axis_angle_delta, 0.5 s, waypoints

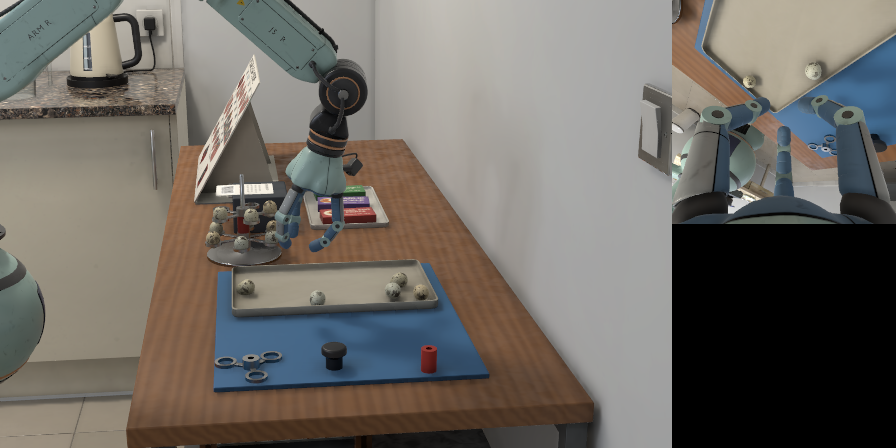R 437 -215 128, -20 22 -96, -27 -95 -16, 38, tips 0 -27 147, 23 13 147, -23 13 147. Base. Camera -391 -1524 637, 54 79 -30, 82 -57 -1

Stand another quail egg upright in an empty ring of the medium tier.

position: 1.6 -2.2 -6.1; rotation: -0.09 -0.46 -0.88 32.9; gripper: 3.8; index: 0.1 0.0 0.0; middle: 0.0 0.0 0.0
base: 0.0 0.0 0.0
